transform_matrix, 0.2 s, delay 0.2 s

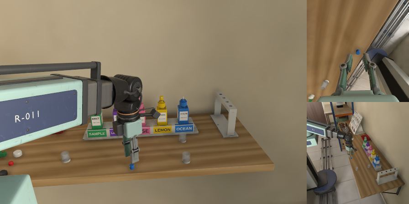R 479 -279 53, -1 0 -100, -88 -48 0, 31. Camera -198 -315 530, 91 -5 -40, -7 -100 -3
matrix: 0.481 -0.877 -0.006 0.479 -0.877 -0.481 0.002 -0.279 -0.004 0.004 -1.000 0.053; gripper: 0.031

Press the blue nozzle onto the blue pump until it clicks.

matrix: 0.480 -0.877 -0.006 0.477 -0.877 -0.480 0.002 -0.278 -0.004 0.004 -1.000 0.043
